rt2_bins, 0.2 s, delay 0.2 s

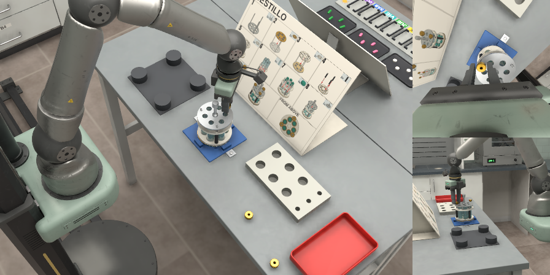R 493 -103 969, 0 0 -100, -81 -58 0, 26. Base. Camera -67 -767 2004, 35 47 -81, 81 -59 0

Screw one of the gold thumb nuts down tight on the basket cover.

0 128 128 128 128 128 213 195 128 128 128
